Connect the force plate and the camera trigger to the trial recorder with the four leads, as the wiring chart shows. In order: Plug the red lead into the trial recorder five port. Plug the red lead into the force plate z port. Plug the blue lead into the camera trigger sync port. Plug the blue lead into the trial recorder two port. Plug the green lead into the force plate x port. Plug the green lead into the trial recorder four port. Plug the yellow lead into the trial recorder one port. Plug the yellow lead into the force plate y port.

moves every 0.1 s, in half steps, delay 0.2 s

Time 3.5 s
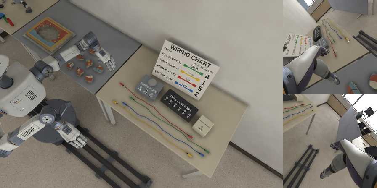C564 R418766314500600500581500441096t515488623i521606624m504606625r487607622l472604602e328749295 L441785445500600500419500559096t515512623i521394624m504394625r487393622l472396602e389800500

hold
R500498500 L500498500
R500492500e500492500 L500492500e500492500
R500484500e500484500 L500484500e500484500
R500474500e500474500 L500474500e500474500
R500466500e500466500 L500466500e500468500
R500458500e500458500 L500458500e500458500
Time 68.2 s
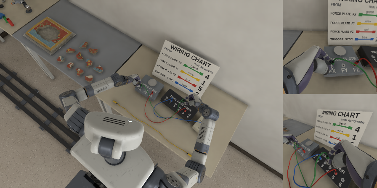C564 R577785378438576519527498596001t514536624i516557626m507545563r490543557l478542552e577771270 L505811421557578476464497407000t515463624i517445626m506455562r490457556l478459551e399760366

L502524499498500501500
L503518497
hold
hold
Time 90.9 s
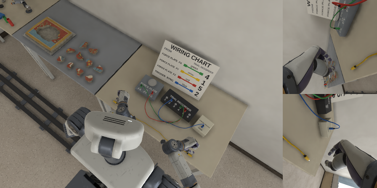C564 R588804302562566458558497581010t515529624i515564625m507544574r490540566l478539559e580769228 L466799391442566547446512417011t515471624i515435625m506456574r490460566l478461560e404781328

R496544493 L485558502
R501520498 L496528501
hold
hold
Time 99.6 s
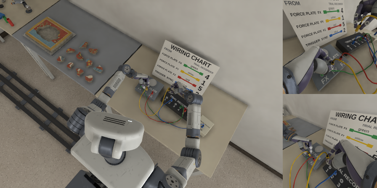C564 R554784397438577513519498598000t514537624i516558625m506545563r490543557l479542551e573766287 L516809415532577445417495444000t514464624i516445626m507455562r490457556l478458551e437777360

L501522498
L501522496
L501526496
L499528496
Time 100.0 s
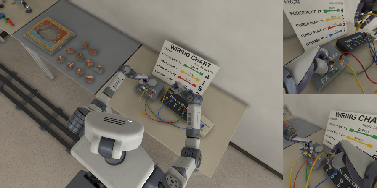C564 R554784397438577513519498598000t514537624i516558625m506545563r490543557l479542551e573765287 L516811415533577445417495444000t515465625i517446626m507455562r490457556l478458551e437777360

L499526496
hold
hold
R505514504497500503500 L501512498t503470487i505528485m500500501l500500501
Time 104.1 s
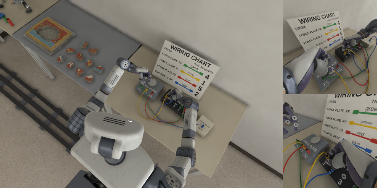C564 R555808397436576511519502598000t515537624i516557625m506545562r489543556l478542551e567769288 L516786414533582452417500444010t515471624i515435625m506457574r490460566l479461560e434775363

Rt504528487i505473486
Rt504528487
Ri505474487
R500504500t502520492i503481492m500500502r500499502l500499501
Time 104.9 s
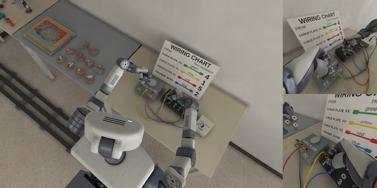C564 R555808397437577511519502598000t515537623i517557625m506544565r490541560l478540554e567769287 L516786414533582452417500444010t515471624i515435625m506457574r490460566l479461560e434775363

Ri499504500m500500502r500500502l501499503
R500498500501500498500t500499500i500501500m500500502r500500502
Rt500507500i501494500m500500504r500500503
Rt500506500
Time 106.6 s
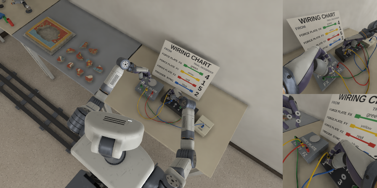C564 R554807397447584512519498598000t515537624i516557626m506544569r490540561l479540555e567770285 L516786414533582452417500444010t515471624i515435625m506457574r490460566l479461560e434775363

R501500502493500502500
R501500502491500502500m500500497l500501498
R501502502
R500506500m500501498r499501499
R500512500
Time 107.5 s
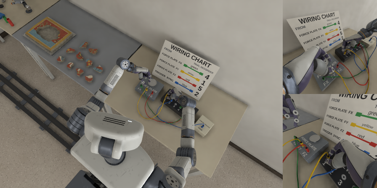C564 R554808398446584509519502598000t516536624i516557626m507545563r490542557l478541552e567768288 L516786414533582452417500444010t515471624i515435625m506457574r490460566l479461560e434775363

R501526498t503530486i506468483r499501499
hold
hold
hold
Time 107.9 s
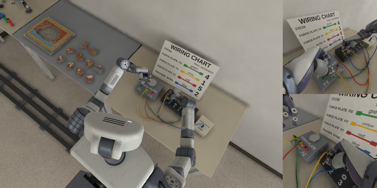C564 R554809398446584510519501598000t516536624i517556626m507545562r490542556l478542551e567769288 L516786414533582452417500444010t515471624i515435625m506457574r490460566l479461560e434775363

R501512498t502528488i506472486m500500501r500500501l500500501 L501496498500496500500
R500504500500500500500t500515494i503486493m500499505r500499504 L497488491500490500500e496510484
R500502500t499499499i500502498m500499509r501498508l501498505 L494482486500484500500
R504498499t499493500i499508500m500499506r500499505l501498507 L493478481500482500500
R518476497t498493500i498509500l501498506 L494476479500480500500
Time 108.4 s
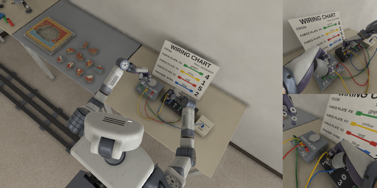C564 R554809398446584510519501598000t516535624i517556625m507544565r490542558l478542552e567769287 L515784412535582454420500441010t515471624i515435625m506457574r490460566l479461560e433777360

R531448495500502500500t498493501i498508501m500500502r500500502l500499504 L492474477500480500500
R532414491502510501500i499503500l500500502 L492474477500480500500
R523392484502520501500m499500502r500500502 L490474476500480500500
R510378474502530501500t500501500i500499500m499500502r500500502 L490474476500480500500
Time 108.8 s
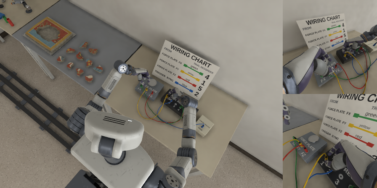C564 R557805397446584510520501598011t515529624i515565625m507544570r490541563l478539558e569768287 L514780409540582458427501431010t515471624i515435625m506457574r490460566l479461560e430779357

R499380460501538502500t501502500i500499500 L490474476499480502500
R497398432501542502500m500500502r500499501 L492474477500480500500
R501422404501544502500r500499501 L492474477500478500500
R505446383499542502500 L493476475500480500500
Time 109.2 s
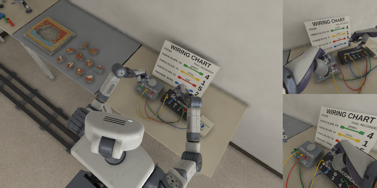C564 R560780391449583523541500591012t515528625i515566625m506544573r490541565l478539560e574769278 L512774404546582465439500421010t515471624i515435625m506457574r490460566l479461560e429781351

R507462377499538502500 L493474475500480500500
R508476390499532502500 L492478479498482499500
R505484412499526502500 L492482483498484501500
R503492449499516502500 L497490491
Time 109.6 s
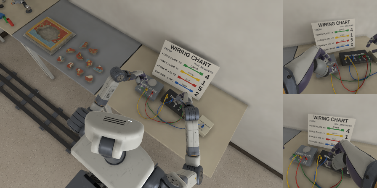C564 R562769369457582538565499576011t515528625i515565625m506544574r490540566l478539560e574775260 L511769400551582472451501413010t515471624i515435625m506457574r490460566l479461560e429783347

hold
L502500501500500500500
hold
R500502500 L500500500
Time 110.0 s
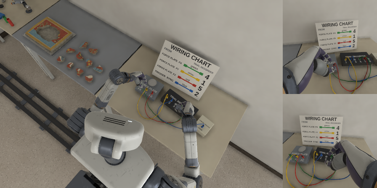C564 R562767360460582542572499569011t515528625i515565625m506544574r490540566l478539560e573777255 L510767398551582474456500410010t515471624i515435625m506457574r490460566l479461560e429783347

hold
hold
hold
hold
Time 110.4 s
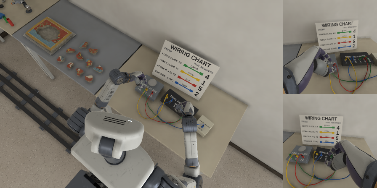C564 R562767360460582542572500569011t515528625i515565625m506544574r490540566l478539560e573776255 L510767398552582475456500410010t515471624i515435625m506457574r490460566l479461560e429784347

hold
R501500498
hold
hold
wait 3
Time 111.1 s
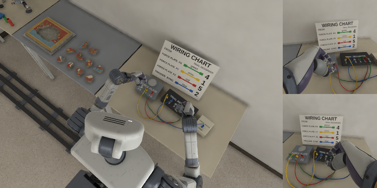C564 R562767360460582541572500570011t515528625i515565625m506544574r490540566l478539560e573776255 L510767398552582475456500410010t515471624i515435625m506457574r490460566l479461560e429784347

hold
hold
hold
hold
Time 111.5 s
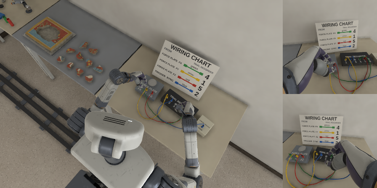C564 R562767360460582541572500570011t515528625i515565625m506544574r490540566l478539560e573776255 L510767398552582475456500410010t515471624i515435625m506457574r490460566l479461560e429784347

hold
hold
hold
hold
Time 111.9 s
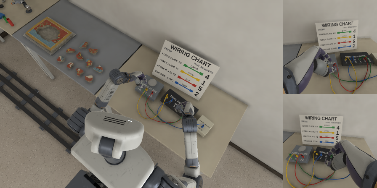C564 R562767360460582541572500570011t515528625i515565625m506544574r490540566l478539560e573776255 L510767398552582475456500410010t515471624i515435625m506457574r490460566l479461560e429784347

done
